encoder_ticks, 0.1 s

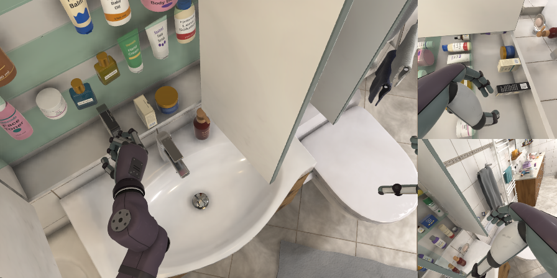R joints -40 -20 9 121 -47 44 115, 441 -20 314, 36 74 -57, 87 -48 -7, 114, tips 15 -24 137, 21 109 141, 4 109 141, -13 110 136, -28 111 118. L joints -40 -53 -49 135 -116 36 3, 423 587 141, 40 75 -53, -92 36 -18, 37, tips 15 -16 139, 24 -68 140, 6 -68 140, -9 -32 70, -22 -32 63. Torso joints 587. Camera 80 287 1097, 40 8 -91, 20 -98 0
1589,1815,2150,3425,1510,2548,3351,114,15,-24,137,21,109,141,4,109,141,-13,110,136,-28,111,118,1591,1448,1485,3585,728,2459,2087,37,15,-16,139,24,-68,140,6,-68,140,-9,-32,70,-22,-32,63,587

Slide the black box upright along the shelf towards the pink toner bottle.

1588,1815,2150,3425,1510,2548,3350,114,15,-24,137,21,109,141,4,109,141,-13,110,136,-28,111,118,1511,1484,1370,3589,568,2479,2110,38,15,-16,139,23,-68,141,6,-68,140,-9,-32,71,-22,-31,63,587
